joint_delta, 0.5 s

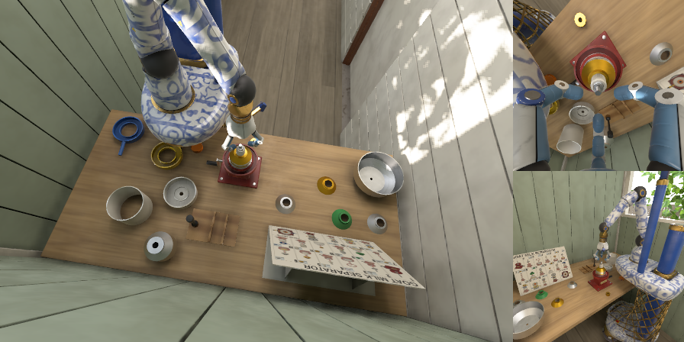R joints -38 10 25 131 -7 40 45, 213 285 242, 0 0 -100, 92 40 0, 48, tips 0 -32 134, 28 16 133, -27 16 133. Torso joints 574. Base. Camera 606 359 942, -39 -1 -92, -16 99 6

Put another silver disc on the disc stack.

R499502500499499501502501t500499500i500500500m500500500 B493511500
